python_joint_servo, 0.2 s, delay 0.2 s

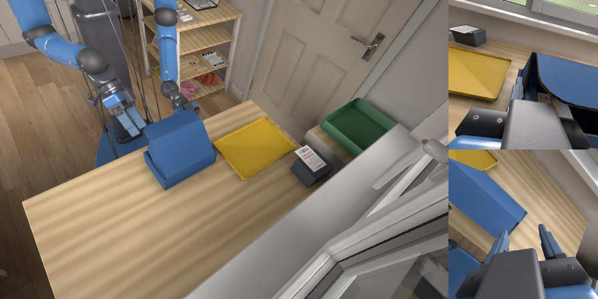R joints -13 -16 124 1 -64 -43, 471 -120 223, 67 17 -72, 66 -60 46, 60. L joints -29 -11 78 -104 -30 116, 509 104 105, 97 2 -23, 3 -100 3, 6. Torso joints 777. Base. Camera 1000 -291 834, -40 46 -79, 61 78 14
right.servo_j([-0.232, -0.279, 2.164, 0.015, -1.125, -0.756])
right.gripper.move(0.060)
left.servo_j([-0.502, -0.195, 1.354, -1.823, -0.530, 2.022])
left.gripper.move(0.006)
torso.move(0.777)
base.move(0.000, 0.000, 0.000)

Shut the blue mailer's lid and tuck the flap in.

right.servo_j([-0.330, -0.125, 2.133, -0.031, -1.426, -0.919])
left.servo_j([-0.503, -0.192, 1.350, -1.827, -0.533, 2.026])
left.gripper.move(0.000)
